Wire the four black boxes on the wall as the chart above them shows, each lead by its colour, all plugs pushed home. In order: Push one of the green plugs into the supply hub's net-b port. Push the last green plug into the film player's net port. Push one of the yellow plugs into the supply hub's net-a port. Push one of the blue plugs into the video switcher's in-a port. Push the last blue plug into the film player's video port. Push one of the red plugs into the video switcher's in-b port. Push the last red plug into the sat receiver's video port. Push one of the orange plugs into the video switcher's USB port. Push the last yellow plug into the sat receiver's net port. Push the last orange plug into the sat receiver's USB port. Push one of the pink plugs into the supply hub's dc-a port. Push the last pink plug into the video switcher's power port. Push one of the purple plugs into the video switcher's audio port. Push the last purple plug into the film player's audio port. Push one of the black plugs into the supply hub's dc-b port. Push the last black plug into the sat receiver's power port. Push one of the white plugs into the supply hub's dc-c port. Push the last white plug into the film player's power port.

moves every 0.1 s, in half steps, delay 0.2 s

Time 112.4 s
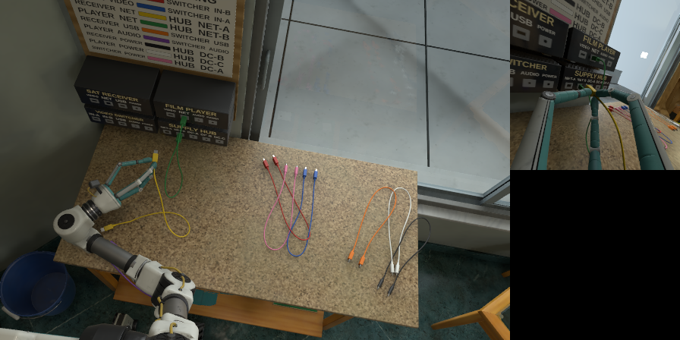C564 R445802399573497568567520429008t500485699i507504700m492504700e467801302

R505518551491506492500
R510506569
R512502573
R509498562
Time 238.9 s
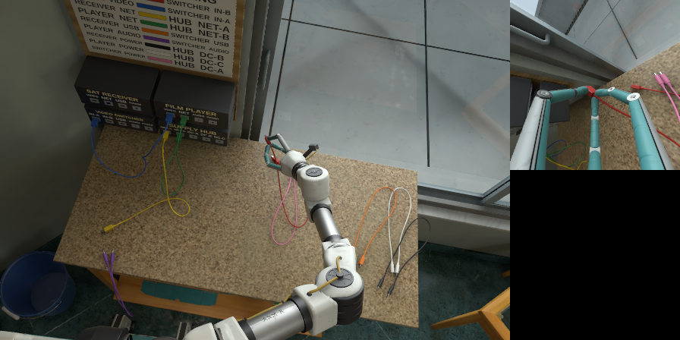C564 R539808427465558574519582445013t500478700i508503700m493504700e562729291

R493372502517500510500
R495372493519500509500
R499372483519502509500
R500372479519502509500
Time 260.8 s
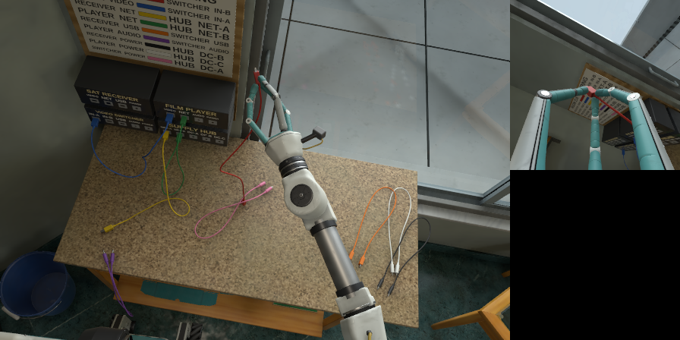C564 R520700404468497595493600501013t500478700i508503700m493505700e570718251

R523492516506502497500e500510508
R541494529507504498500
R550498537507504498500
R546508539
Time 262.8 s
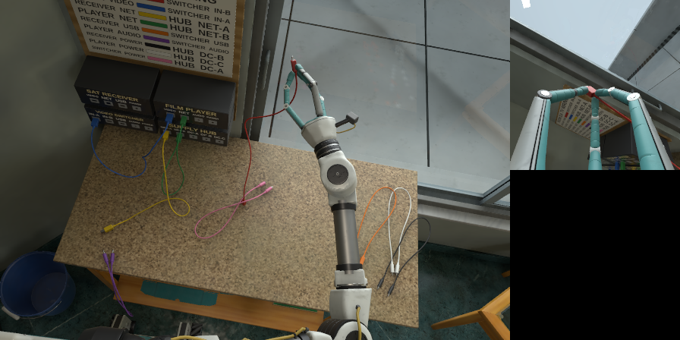C564 R544711422470493595495600505013t500478700i508503700m493505700e566743268

hold
hold
hold
hold
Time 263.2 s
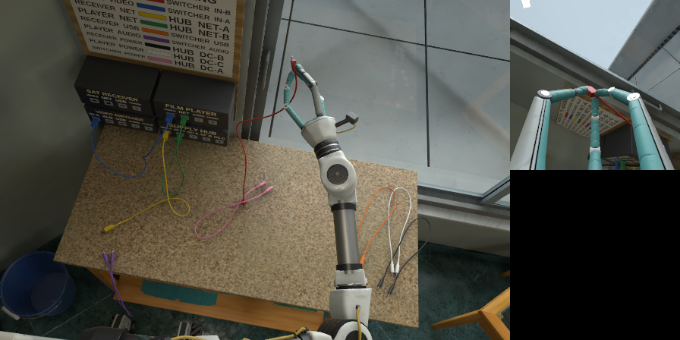C564 R544711422470493595495600505013t500478700i508503700m493505700e566743268

hold
hold
R511498494500502500500
R528498490500506500500
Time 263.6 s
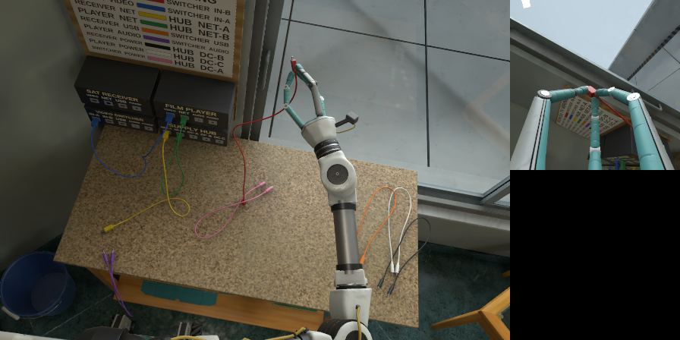C564 R544711422470493595495600505013t500478700i508503700m493505700e566743268

R553500483500510500500
R571502478501512499500
R584506476501514499500
R591508474500516500500
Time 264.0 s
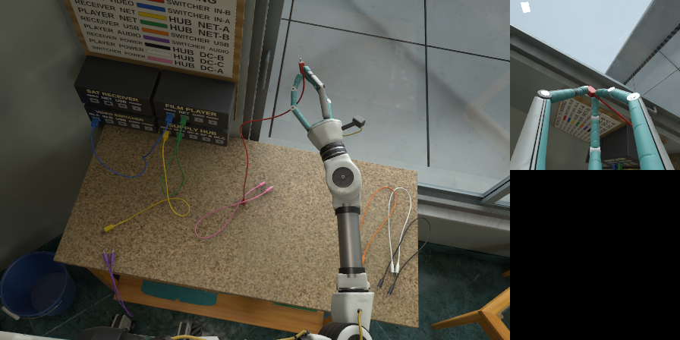C564 R550711421473494596495600505013t500478700i508503700m493505700e566743266

R596506474500518500500
R596506474500518500500
R596506474500518500500
R595506473500518500500
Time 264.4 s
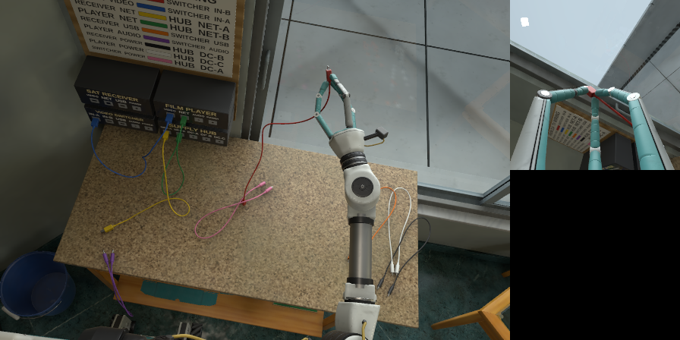C564 R568713417482493598496600506013t500478700i508503700m493505700e566744261

R594506474500518500500
R591506474500518500500
R584506479500516500500
R577504481500514500500
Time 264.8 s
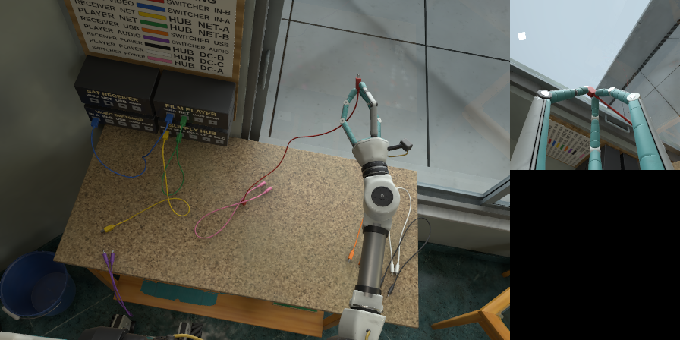C564 R586715413493494600496600506013t500478700i508503700m493505700e566744258

R564504486500512500500
R556500489501510501500
R549500491500510500500
R548500492501510499500
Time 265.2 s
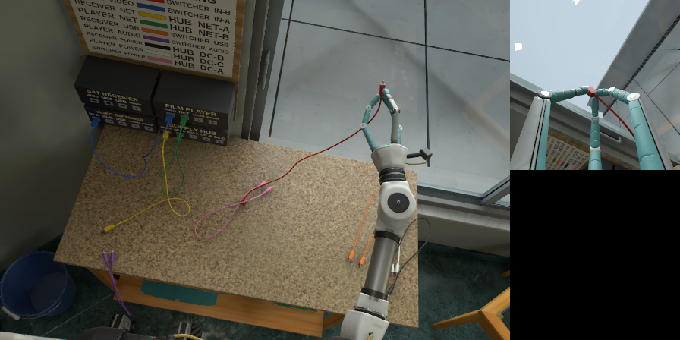C564 R600716411501494600497600506013t500478700i508503700m493505700e566745258

R548500492501510499500
R548500492500508500500
R548500492500508500500
R546502491500508500500
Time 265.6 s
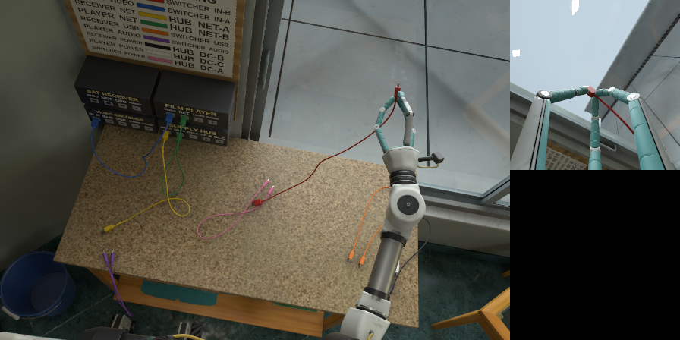C564 R610717410506493600497600507013t500478700i508503700m493505700e566746260

R545502492500508500500e498500520
R542500492500506500500
R534498493500506500500
R525498493
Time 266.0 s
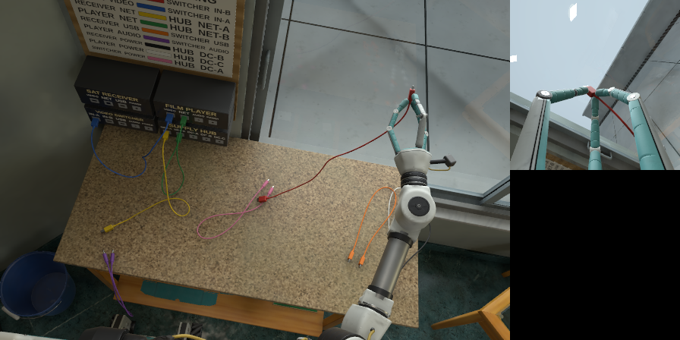C564 R619718410511493599497600507013t500478700i508503700m493505700e566746262

hold
hold
hold
hold
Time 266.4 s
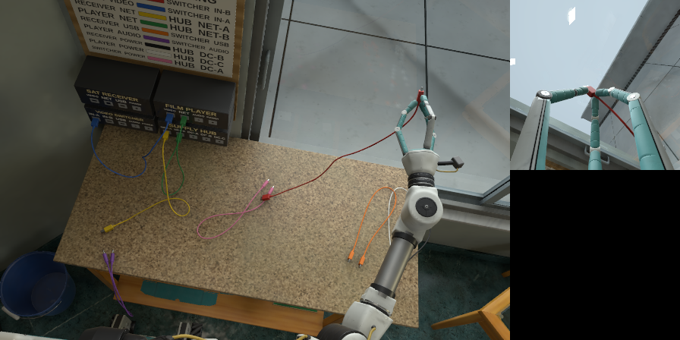C564 R624718409512493599497600507013t500478700i508503700m493505700e566746264

hold
hold
hold
hold
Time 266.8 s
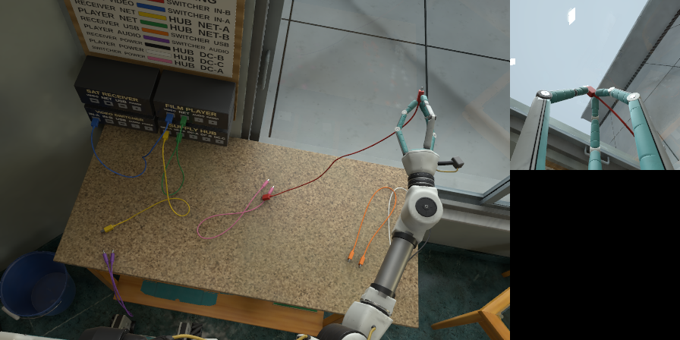C564 R624718409513493599498600507013t500478700i508503700m493505700e566746264

hold
R497496494
hold
hold
hold
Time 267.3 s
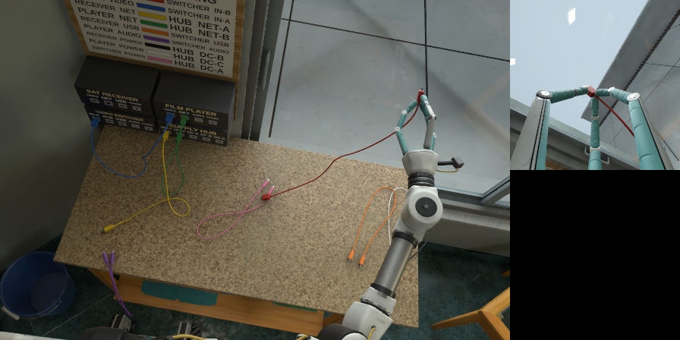C564 R624719409513493599498600507013t500478700i508503700m493505700e566746264

R496496496
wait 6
Re494514516
Re488526525
Re483536533
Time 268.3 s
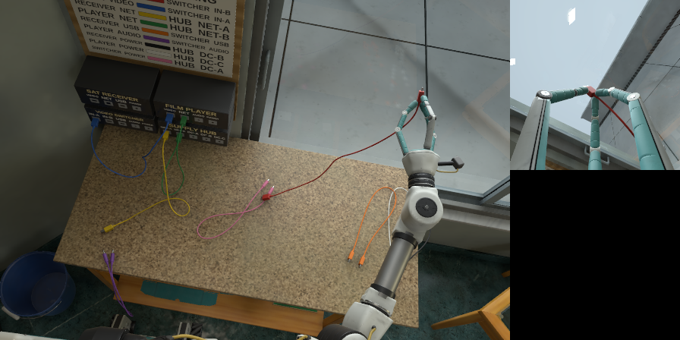C564 R624718409513493599498600507013t500478700i508503700m493505700e566746264

Re482538540
Re478540542
Re477538546
Re475538548
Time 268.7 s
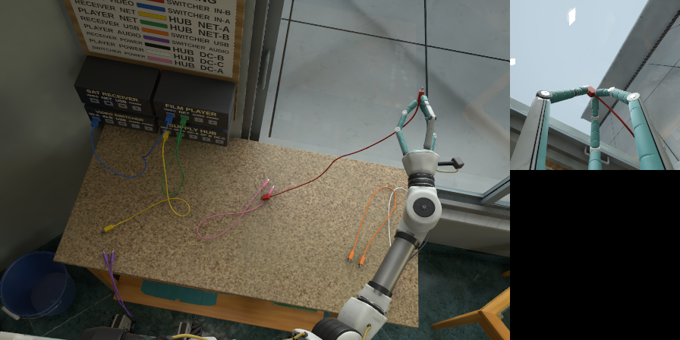C564 R624718409513493599498600507013t500478700i508503700m493505700e563750267

Re473536554
Re471532555
R488494495500498500500e477524544
R477486493500496500500e488514519
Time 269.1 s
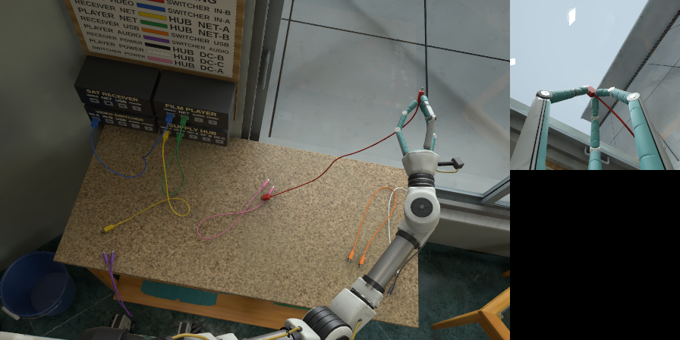C564 R624718409513493599498600507013t500478700i508503700m493505700e559757274

R458478489500494500500e497508494
R443468483500492500500e503504479
R428462481500490500500
R420458478500488500500
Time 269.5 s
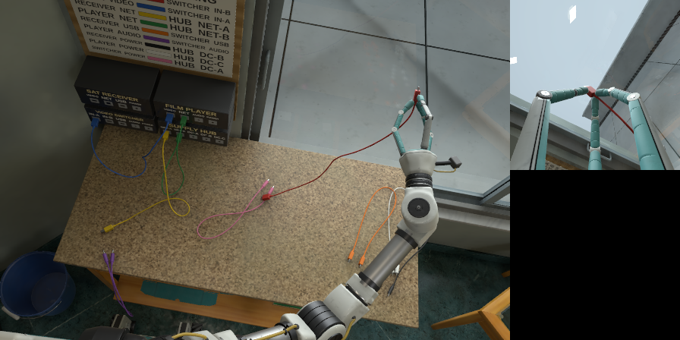C564 R620717408510493599497600507013t500478700i508503700m493505700e557761277

R416458480500488500500
R416458480500488500500
R416456480500486500500
R416456480500486500500
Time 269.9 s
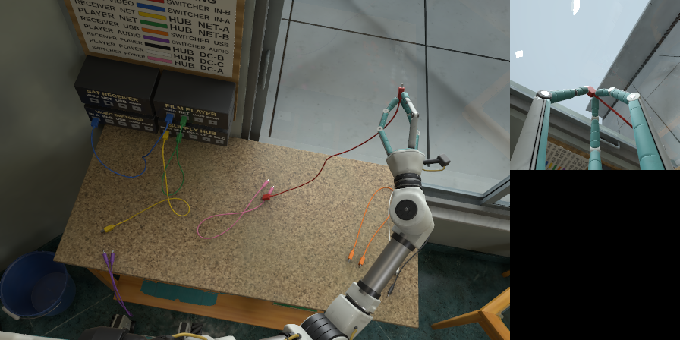C564 R606710405504493600497600507013t500478700i508503700m493505700e558761270

R416458480500486497500
R416458480500486497500
R414458481499486499500
R414458484499484499500e505492494
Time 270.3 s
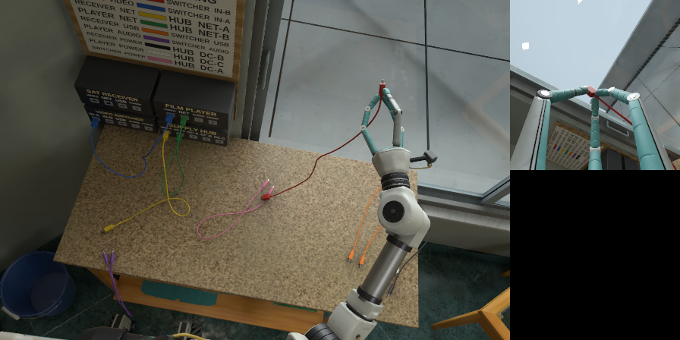C564 R591703401497493600497600507013t500478700i508503700m493505700e560759264

R413460489497482500500e506488503
R415462493496478499500e506484511
R413462497494474497500e508476518
R415462498493470496500e508472527
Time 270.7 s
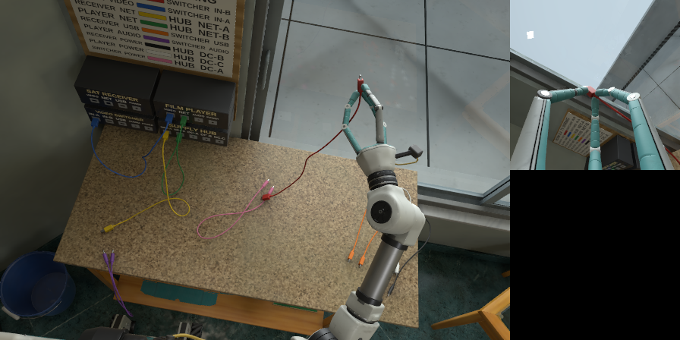C564 R576697399487495599496600505013t500478700i508503700m493505700e562757262

R416462500493464496500
R416462500493462496500
R417464503493460496500
R417464503494458495500
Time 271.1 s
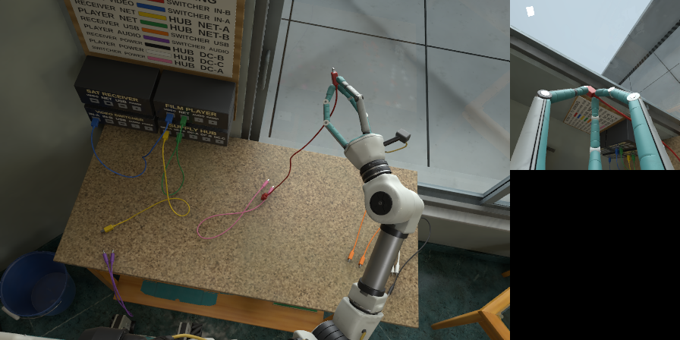C564 R561691399469499595498600500013t500478700i508503700m493505700e563752265

R419464502494460495500
R422464502495462493500
R426468498495466493500
R433470490495468493500
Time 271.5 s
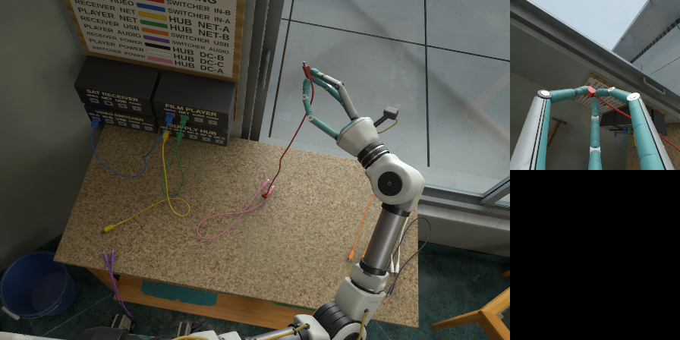C564 R545686399447504585501600496013t500478700i508503700m493505700e564745275

R442476477494474495500
R453482460493482493500
R460486442493488493500
R466488431494492492500
